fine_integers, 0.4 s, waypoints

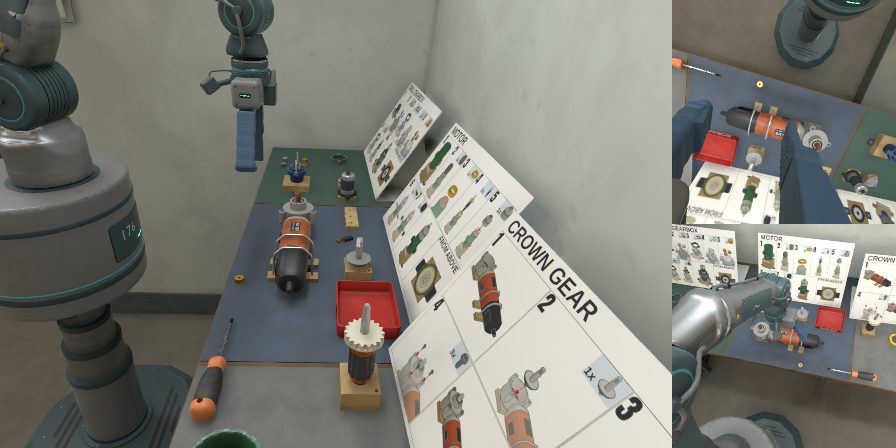R 471 -78 240, 0 1 -100, 3 100 1, 80. Base. Camera 586 -845 513, 6 87 -48, 100 -4 4
47087,-7835,24034,-419,-31374,-158,8026,0,0,0

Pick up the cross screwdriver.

46769,-16489,20250,-6112,-29831,-1956,4235,7,-19,-2
